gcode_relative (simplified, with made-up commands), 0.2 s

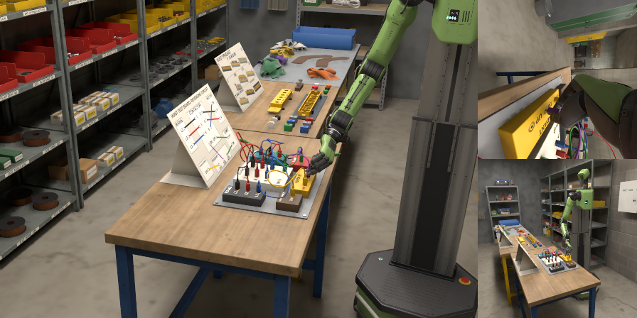R 449 -377 866, 38 -61 -69, 84 55 -2, 1, tips 15 35 124, 16 57 126, 7 45 63, -10 44 55. Base. Camera 2150 201 1676, -82 -41 -40, -46 89 1

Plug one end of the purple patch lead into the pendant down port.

G91 G1 X-1.2 Y0.5 Z0.9 A-0.1 B-0.1 C0.1 S0.4
M100 (thumb) 0.3 2.7 -2.0
M100 (index) 0.7 -3.4 -2.4
